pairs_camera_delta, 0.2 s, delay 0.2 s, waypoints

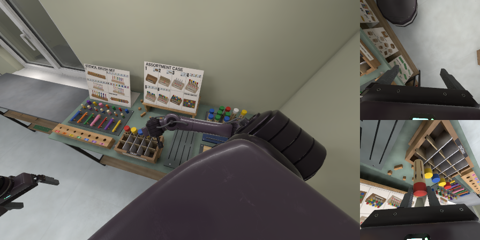R -161 49 719, -28 8 96, -87 40 -29, 35. L -557 288 486, 0 58 81, -76 53 -38, 110. Base. Head -41 54. Camera 1632, 0 -58 -81

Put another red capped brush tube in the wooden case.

R: position x=+2 y=+44 z=+65 rotation rx=-0.1 ry=+0.4 rz=+0.7 grip=-4 | L: position x=+0 y=+0 z=+0 rotation rx=+0.0 ry=+0.0 rz=+0.0 | base forward=+0 left=+1 turn_left=+0.0
